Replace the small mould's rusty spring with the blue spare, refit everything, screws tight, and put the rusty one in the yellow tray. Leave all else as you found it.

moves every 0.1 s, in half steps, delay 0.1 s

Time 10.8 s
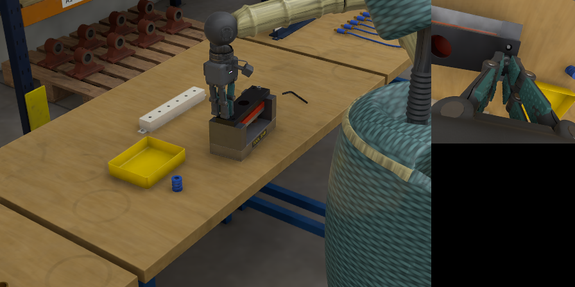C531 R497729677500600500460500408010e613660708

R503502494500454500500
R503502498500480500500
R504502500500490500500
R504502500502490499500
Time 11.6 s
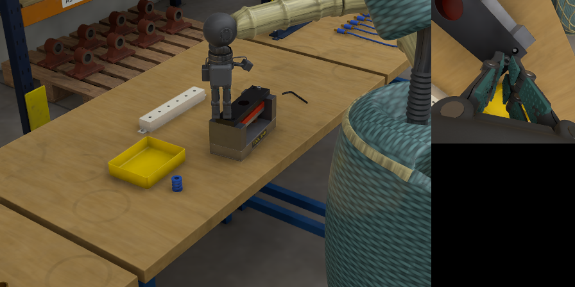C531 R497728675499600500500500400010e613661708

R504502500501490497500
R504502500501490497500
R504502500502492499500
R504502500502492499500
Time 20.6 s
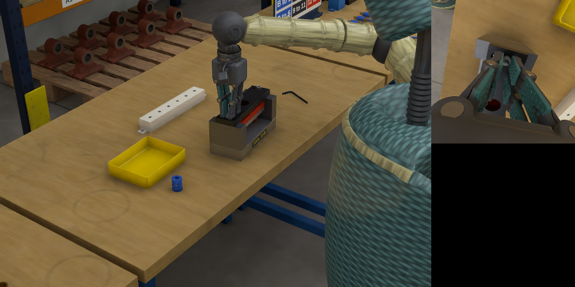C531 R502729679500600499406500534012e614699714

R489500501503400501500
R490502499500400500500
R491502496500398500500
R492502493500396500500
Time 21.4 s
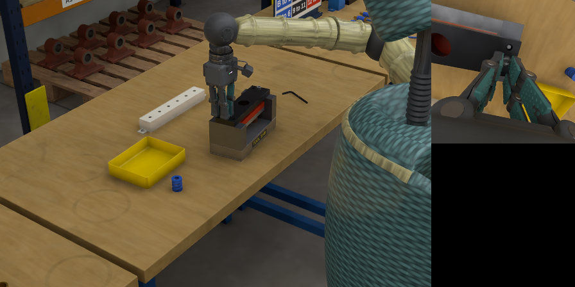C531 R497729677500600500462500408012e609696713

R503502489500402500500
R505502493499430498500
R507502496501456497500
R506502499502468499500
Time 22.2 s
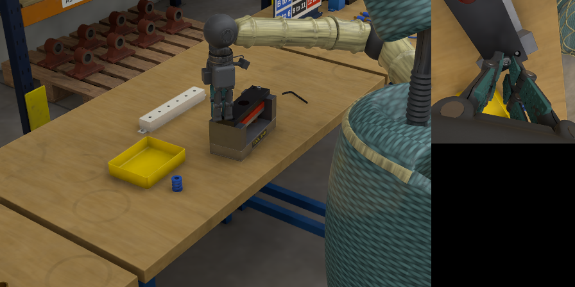C531 R497729674499600500528500404012e609695713

hold
hold
R505502509499544498510
R505502513499590498500
R506500515501604497500
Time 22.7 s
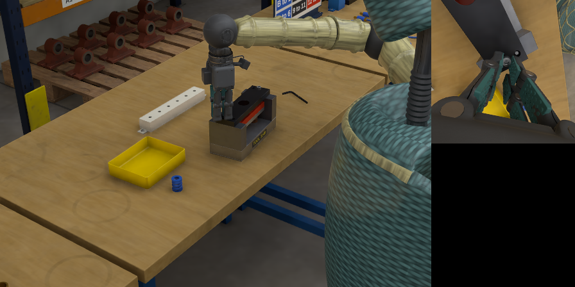C531 R497729675500600500506500400021e610694713

R505500513499602498500
R503500510500600500500e497556502
R508500509500602500500e498564501
R508504509500602500500e508518502
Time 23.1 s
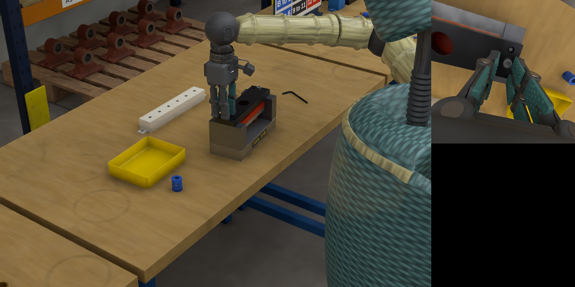C531 R498729678500600500434500425022e610700713

R510502506500602500500e513494502
R512500500500600500500e513498502
R512500500500600500500e514498501
R512500498500602500500e513498502
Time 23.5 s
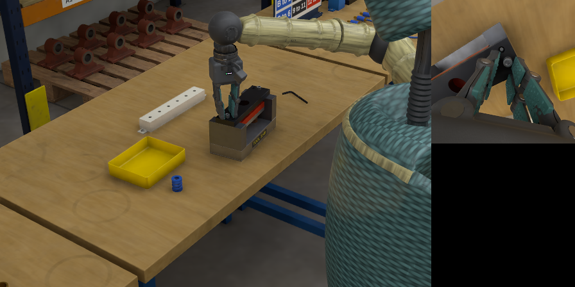C531 R501729679500600500400500493022e613699714

R511500496499602498500
R510500494499600498500
R509500492500598500500e510498501
R509500491500596500500e507502501
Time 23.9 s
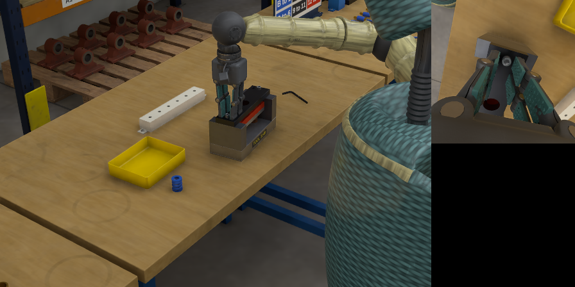C531 R503729678500600500423500564022e615697714

R506500490500596500500e504494500
R504500491500578500486e503494501
R501500497500506500500e503502501
R497500506500436500500e500502500
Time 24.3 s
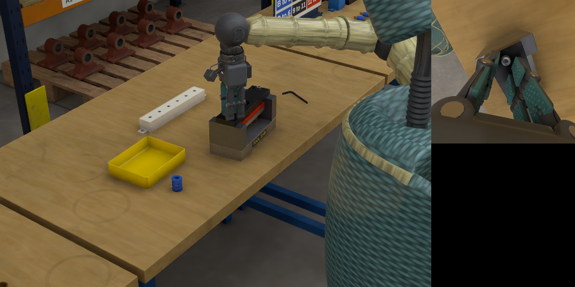C531 R504728676500600500472500596013e616696714

R492502511500406500500
R491504509500400500500e493508499
R490504506500400500500e488514500
R489504504500400500500e487508498
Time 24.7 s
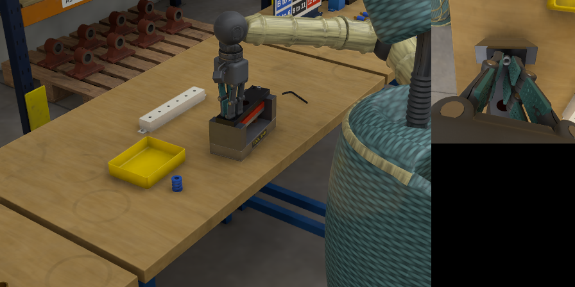C531 R503729678500600500423500564012e615697714

R489504501500400500500e488508500
R488504500500398500500e486508499
R488504495500394500500e486504499
R490504494500394500500e488504500
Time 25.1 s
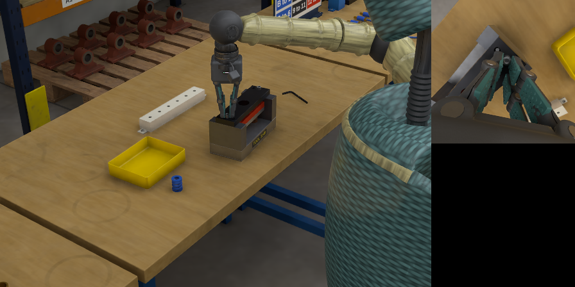C531 R500728679500600500401500485012e612699714

R492504491500396500500e487506498
R494504490500396500500e490508499
R498504488500394500500
R499504487500394500500
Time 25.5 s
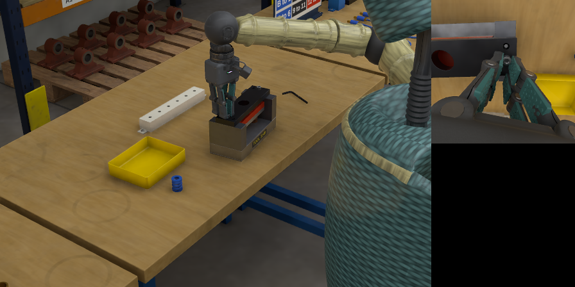C531 R497728678500600500440500420012e609699713

R502504487502394499500
R505504488502410499500
R506504494499444498500
R508504498499468498500
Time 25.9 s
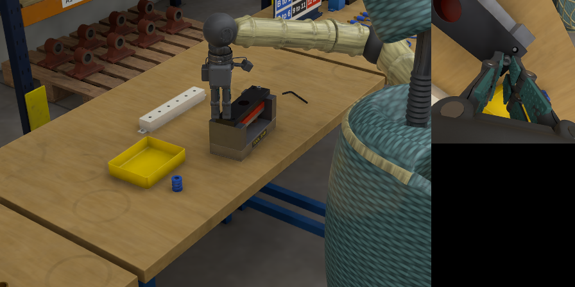C531 R496728675499600500505500400012e608698713

R506504499501476497500
R506504499501476497500
R506504499501478497500
R507504501500484500500
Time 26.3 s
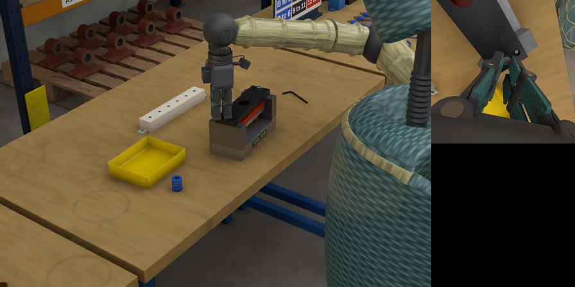C531 R496728674499600500523500403012e608698713

Re472612491
R508504502501496497500
hold
hold
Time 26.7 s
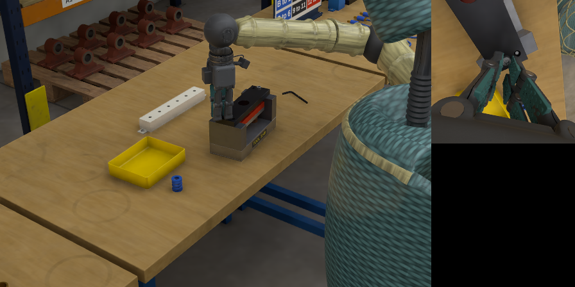C531 R497728674499600500528500404012e608698713

hold
R505504509499544498510
R505504513499590498500
R505502513501604497500
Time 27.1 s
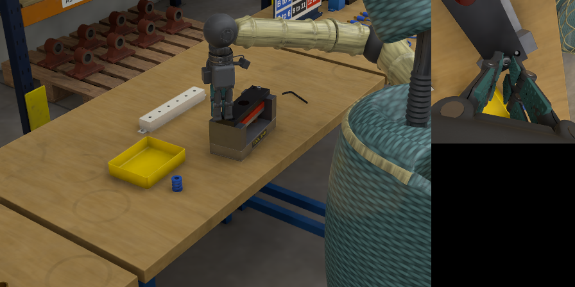C531 R497729675500600499505499400022e609697713

R504502511501602497500
R503500510500600500500
R508500509500600500500
R511500508500602500500
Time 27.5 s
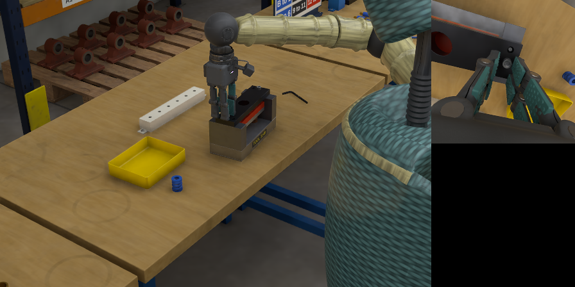C531 R498729678500600500434500425022e612693713

R510500506500602500500e499560503
R511500503500600500500e499564503
R511506503499600498500e508520502
R512500498500600500500e510496501
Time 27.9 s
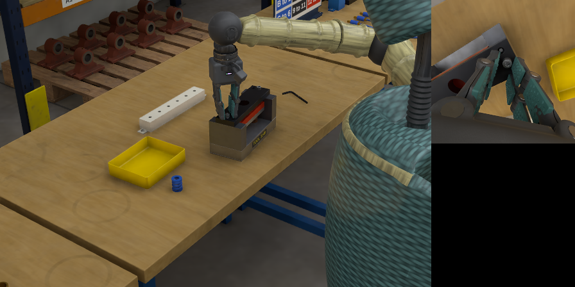C531 R501729680500600500400500493022e613700714

R512500493500598500500e510500501
R510500494500596500500e510498501
R508500493500596500500e507494501
R508500489500596500500e507494501
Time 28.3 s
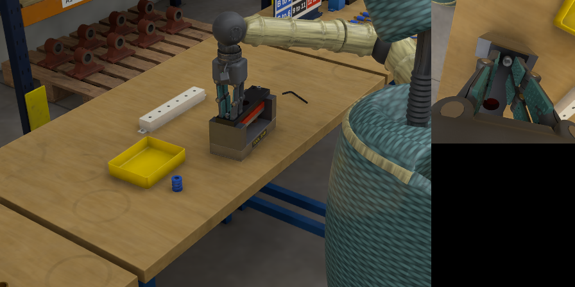C531 R503729678500600500422500563022e615699714

R505500488500596500500
R504500491500582500486
R500500500500514500500e497502499
R497500506498442501500
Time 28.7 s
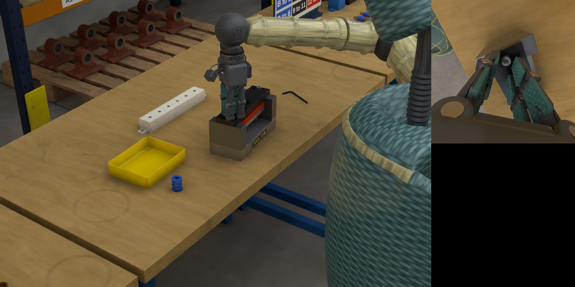C531 R504729677500600500471500596022e616697714

R492500511498408501500
R491500509500402500500e491508500
R490500506502402499500e490508499
R489500504501402502500e488506500
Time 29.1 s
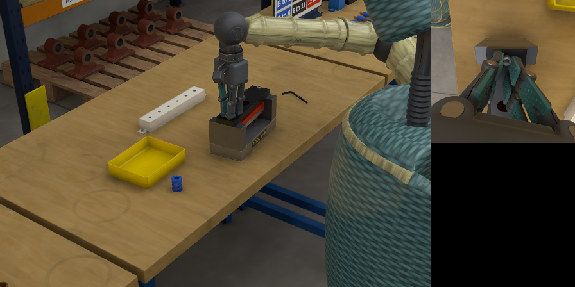C531 R503729679500600500418500558012e614699714

R489500501501400502500e488506500
R490502499500402500500e488504500
R491502496500402500500e488504500
R492502493500400500500e487506498
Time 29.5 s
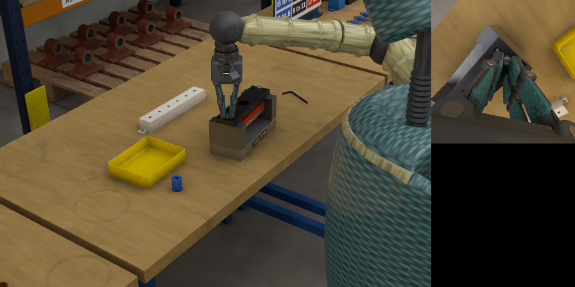C531 R500729679500600500401500487012e612700714

R492502491500398500500e486506499
R494502490500396500500
R498502488500396500500
R499502487500398500500
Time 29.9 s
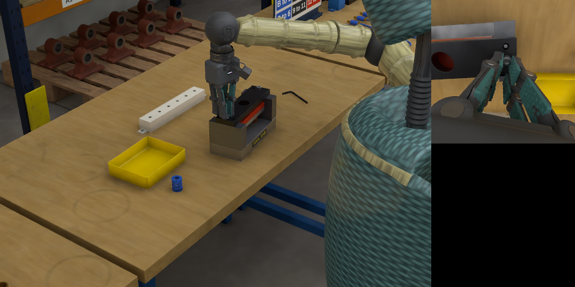C531 R497729678499600500438500421012e609700713

R502502487501398497500
R505502488501408497500
R508502493499442498500
R508502498499474498500
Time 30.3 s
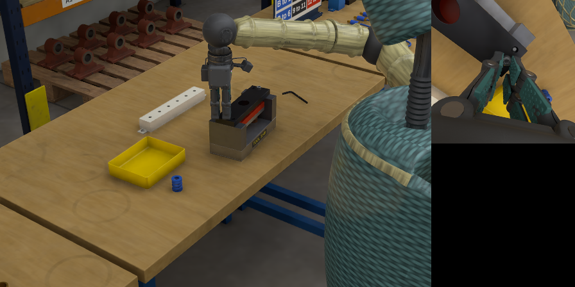C531 R496729675500600500504500400012e608699713

R507502501501486497500
R507502501502486499500
R507502501502488499500
R507502501501488497500
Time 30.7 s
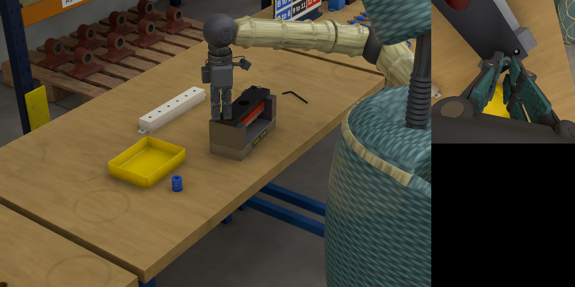C531 R496729675499600500516500401012e608699713

R507502501501488497500
R505502497501488497500
R504502495501488497500
R507502496501490497500
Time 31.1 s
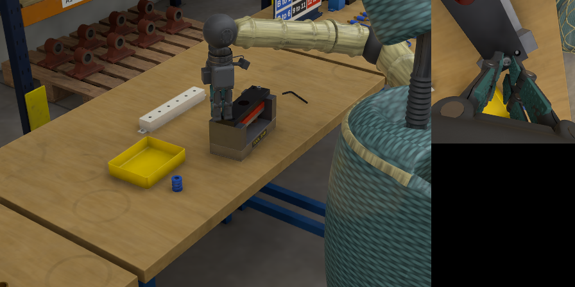C531 R496729674500600500526500403012e607699713

R509502500
R509502500
R509502500499502498500
hold
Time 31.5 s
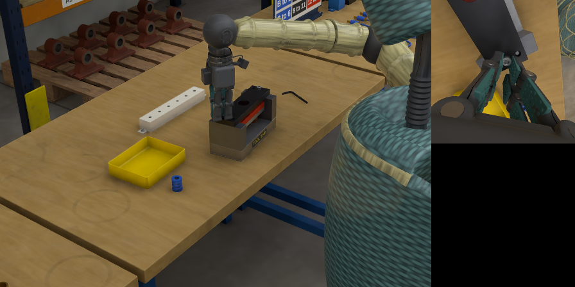C531 R497729674500600500529500404012e608699713

hold
hold
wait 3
R507502505501546497510
R508502509501592497500e507492501
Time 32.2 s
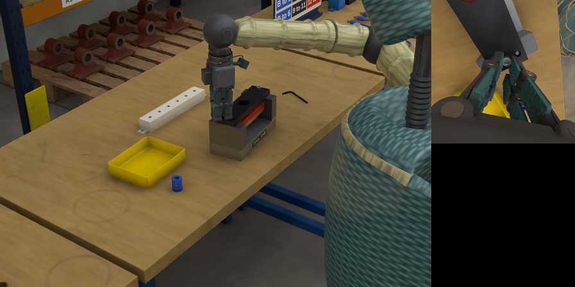C531 R497729675500600500516500401014e608698713

R507500512499606498500e507494501
R502500512499604498500e507494501
R501500511500602500500e510492501
R508500509500602500500e510500501
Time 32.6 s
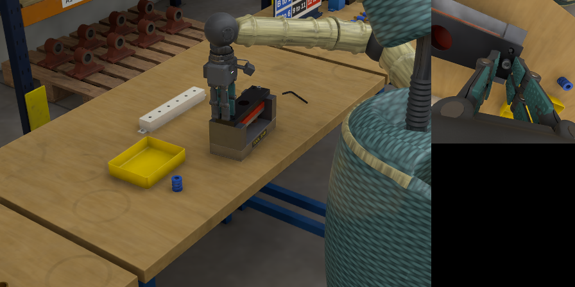C531 R498729677500600500441500419022e610697713

R511500508500602500500e514492501
R512502505500600500500e514492501
R511498503500600500500e514492501
R512500500500602500500e514492501
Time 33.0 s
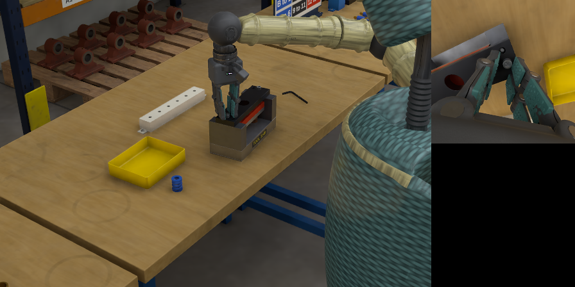C531 R500729679500600500401500484022e613695714

R512500498499600498500e510498501
R511498496500598500500e512492500
R510500494500596500500e512492500
R509500492500596500500e507496501
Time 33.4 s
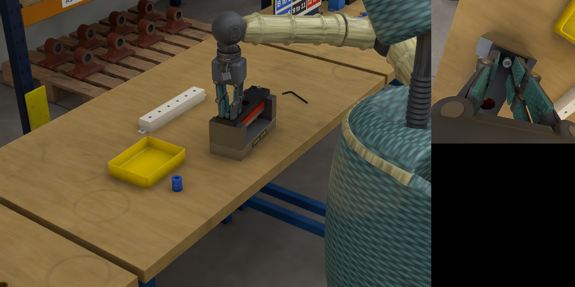C531 R503729678500600500417500555022e616694714

R507500492500598500500e507492501
R506502490500596500500e506488499
R504498491500582500486e502492499
R501498497499514498500
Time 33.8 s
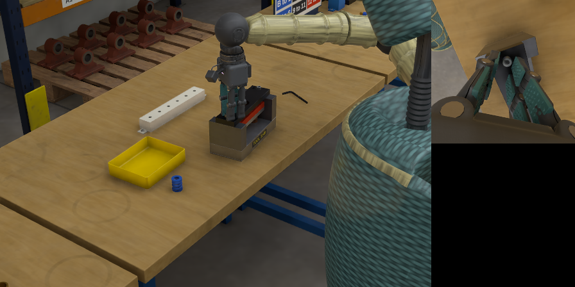C531 R505729676500600500472500596020e617692714

R496500505500442500500
R495502507500408500500e496512500
R492502507500400500500e491518500
R490502503500400500500e491514500
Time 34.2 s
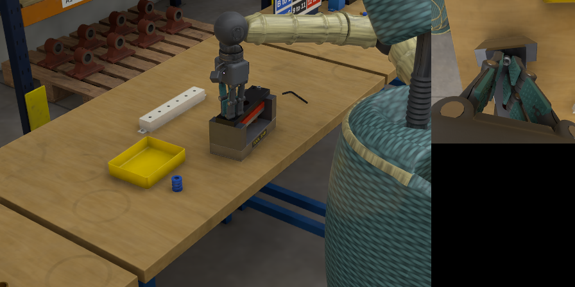C531 R503729678500600500425500566012e616693714

R489502501500400500500e488510500
R488502500499398498500e488510500
R489502497499396498500e486510499
R490502494500396500500e487506498
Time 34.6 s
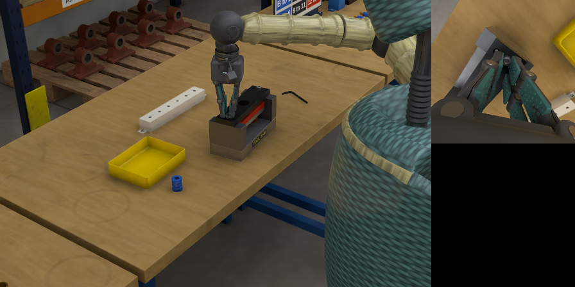C531 R500728679500600500400500497012e613695714

R491502491500396500500e488508500
R493502488499394498500e486508499
R495502487499394498500e486510499
R497502486499396498500e487512498
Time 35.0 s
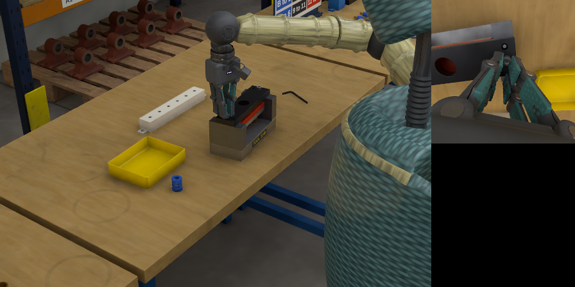C531 R498728678500600500431500427012e610697713

R498502485499394498500e490504499
R502502483499396498500e493508499
R504502486499408498500e496510500
R506502490499438498500
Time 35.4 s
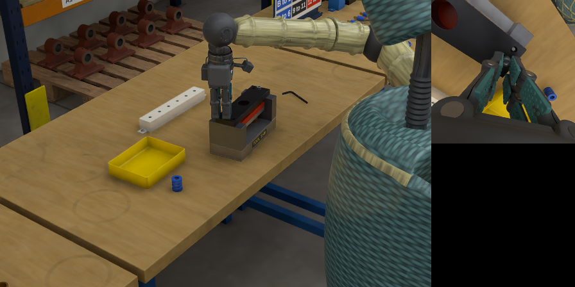C531 R497728675500600501500501400012e608698713

R506502494499464498500
R506502494499472498500
R506502494499472498500
R507502496499478498500
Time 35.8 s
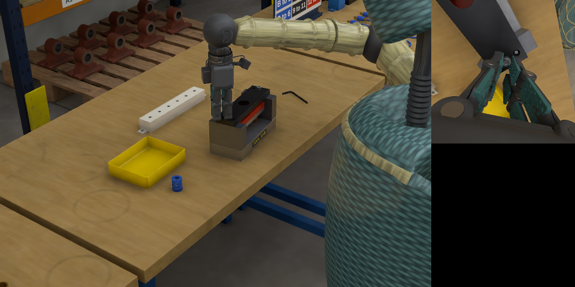C531 R497728674500600500524500403012e608698713

R508502498499488498500
hold
hold
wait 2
R506504499499500498512
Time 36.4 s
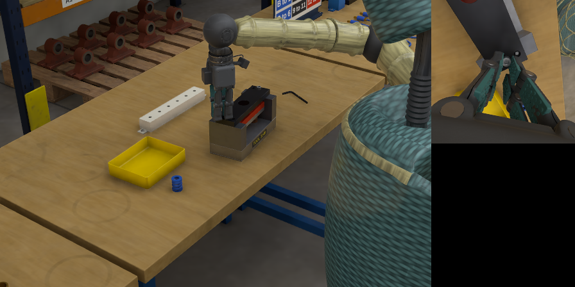C531 R497728674499600500529500404012e608698713

hold
hold
R500502500
hold
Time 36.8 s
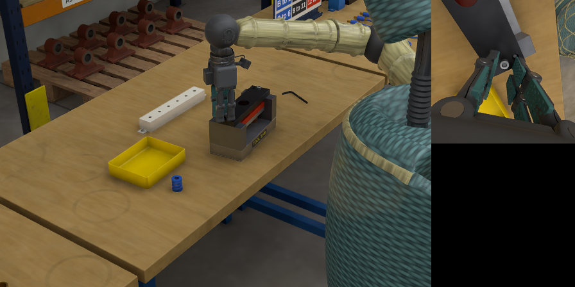C531 R498729674500600500528500404024e609698713

R498500501500506500500
R498488505500542500500
R501474513500582500500
R514466533500600500500
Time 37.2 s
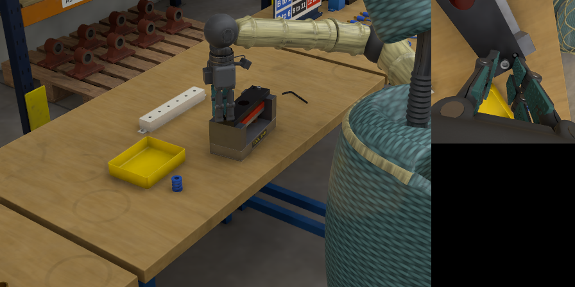C531 R498727675500600500506500400024e609695713

R530468557500604500500
R541480573500606500500e540548505
R547492579499604498500
R550504580499602498500
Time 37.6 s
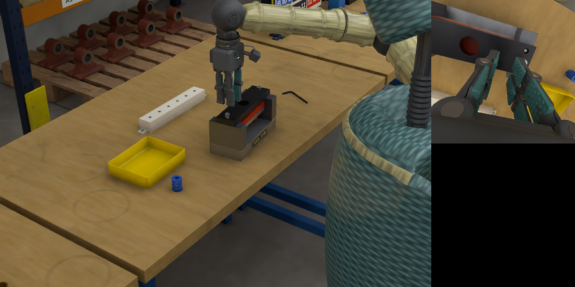C531 R504722688500600499433499426024e619699714

R555496577502604499500e563492501
R557498573502606499500e562498500
R554502575502606499500e561496498
R554502571501606497500e554500497
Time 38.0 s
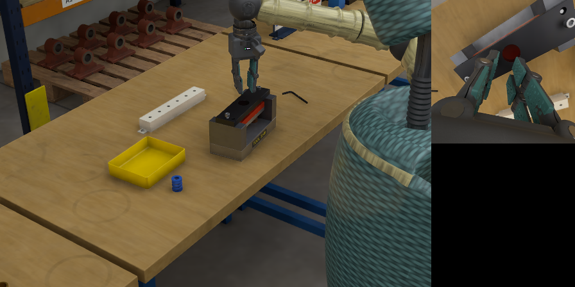C531 R516722706500600500400500497024e633698714

R551498563501606497500
R541498548502588499500e545478495
R528500533502564499500e540460494
R514498517502538499500e525466495
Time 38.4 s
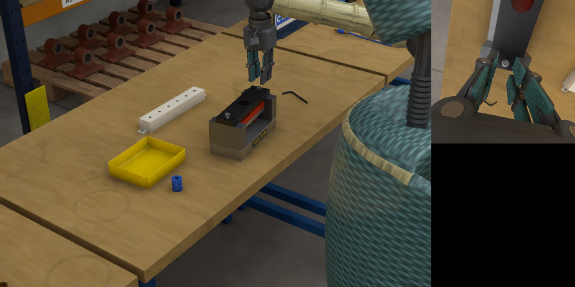C531 R526722718501600499423501563024e643693713

Re508484498
R499498498
hold
R499500498501502502500
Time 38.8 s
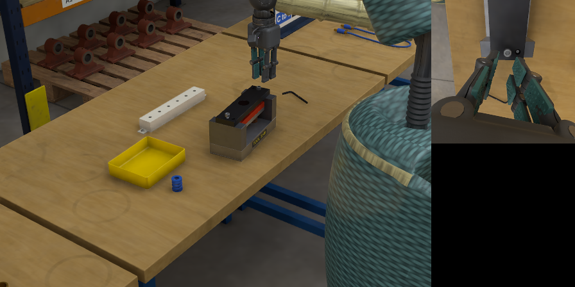C531 R528722720501600500430501571024e644691713

R499504494501526502500e510478497
R499510489500556500500
R499518487500574500500
R499526487500578500500
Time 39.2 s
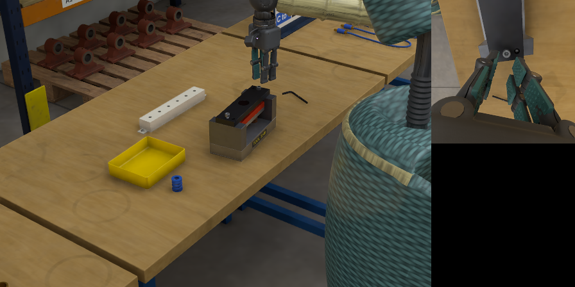C531 R527723718501600500453500588024e646688713

R500524488500578500500
R499518489501574502476
R499510494500550500500
R501504497500520500500
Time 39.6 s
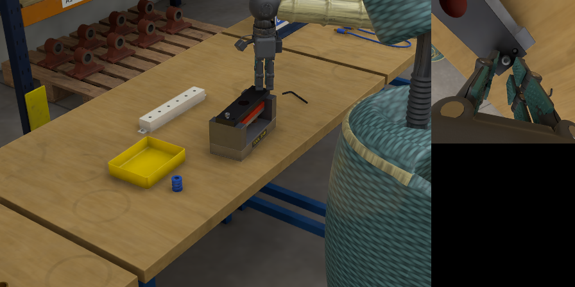C531 R527728716500600500507500600019e646688712

hold
R500500500500498500500
R500500504500466500500e498508501
R499500510500428500500
